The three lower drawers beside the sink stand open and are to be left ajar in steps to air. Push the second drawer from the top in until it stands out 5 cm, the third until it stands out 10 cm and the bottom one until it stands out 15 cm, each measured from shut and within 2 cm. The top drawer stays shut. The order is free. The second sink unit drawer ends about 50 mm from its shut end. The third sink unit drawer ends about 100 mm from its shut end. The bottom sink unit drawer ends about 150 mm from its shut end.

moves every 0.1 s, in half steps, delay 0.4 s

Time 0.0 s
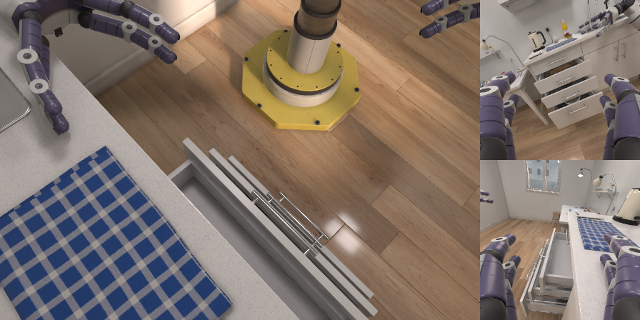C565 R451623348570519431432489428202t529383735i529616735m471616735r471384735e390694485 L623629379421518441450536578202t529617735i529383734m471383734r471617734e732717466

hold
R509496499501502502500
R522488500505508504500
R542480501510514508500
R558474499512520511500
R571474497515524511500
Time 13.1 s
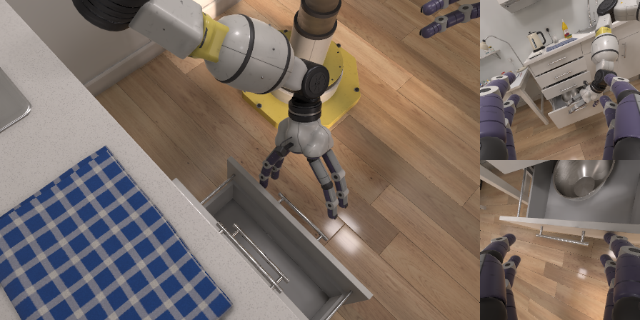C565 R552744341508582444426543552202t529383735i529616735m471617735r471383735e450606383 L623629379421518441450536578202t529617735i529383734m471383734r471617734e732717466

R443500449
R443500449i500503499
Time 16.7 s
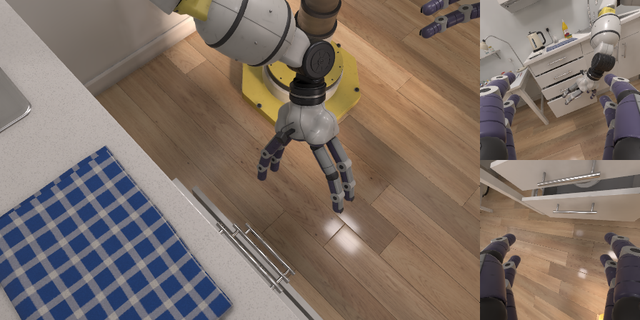C565 R550722339508582443426542552202t529383735i529617734m471617735r471383735e447585392 L623629379421518441450536578202t529617735i529383734m471383734r471617734e732717465

done
